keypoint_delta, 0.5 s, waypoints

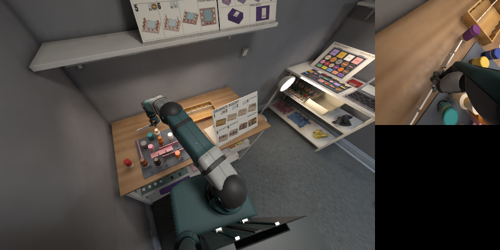R -290 795 589, -55 80 -26, 72 60 34, 0, tips 39 71 100, 20 42 117, 6 40 64. Base. Head -14 53. Camera 857, 0 80 60, 100 0 0

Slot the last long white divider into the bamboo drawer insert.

R501486500500499500500499500t494498504i500500500m500500500 B500500500 E501500
